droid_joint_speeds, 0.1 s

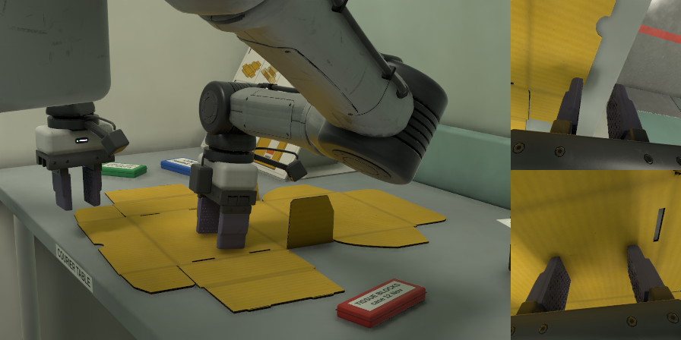R joints 58 0 -84 77 64 -87 97, 450 109 17, -11 5 -99, -37 -93 0, 66. L joints 31 62 -59 132 56 -89 -40, 333 276 59, 1 0 -100, -97 22 -1, 30. Torso joints 359. Base. Camera -244 -599 336, 72 66 -23, 68 -73 0

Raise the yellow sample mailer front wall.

[0.00, 0.00, 0.00, 0.00, 0.00, 0.00, 0.00, 0.30, -0.12, 0.02, -0.16, 0.09, -0.19, 0.13, -0.32, 0.68, 0.000, 0.000, 0.000, 0.00]
